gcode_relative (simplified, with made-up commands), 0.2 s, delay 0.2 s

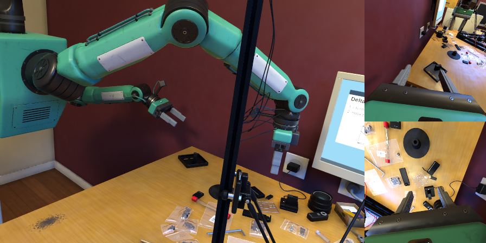R 470 -759 137, 0 1 -100, 94 34 0, 64. L 553 -299 132, 22 -88 -41, -97 -24 0, 74. Camera -332 -1020 509, 74 59 -31, 64 -76 9

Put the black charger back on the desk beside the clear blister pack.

M2
